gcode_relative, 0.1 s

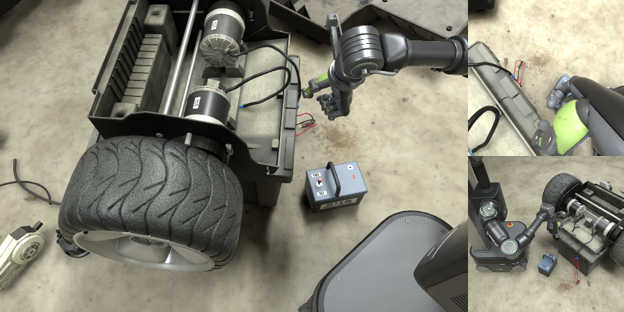R 490 -104 439, 55 49 -68, -31 -64 -71, 13, tips 18 31 98, 21 70 98, 6 50 71, -12 46 64, -26 44 58. Camera 172 295 1119, 42 -23 -88, -63 -77 -10

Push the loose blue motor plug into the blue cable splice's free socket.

G91 G1 X0.6 Y-1.7 Z0.6 A2.3 B1.3 C-3.0 S13.8
